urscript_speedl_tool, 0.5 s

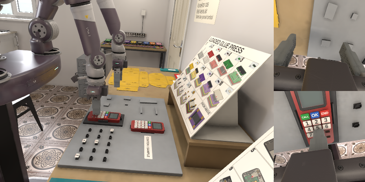R -142 383 667, 0 100 0, -4 0 -100, 0. L -75 331 899, 1 100 0, -3 0 -100, 94. Base. Camera 1274, 3 39 92, 100 -7 0

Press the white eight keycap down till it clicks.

speedl(in_tool([-0.001, 0.002, 0.023, 0.00, 0.00, 0.00]), a=5) # right
rq_move(254) # right
speedl(in_tool([-0.002, 0.001, -0.001, 0.00, 0.00, 0.00]), a=5) # left
rq_move(0) # left
set_base([0.000, 0.000, 0.000])
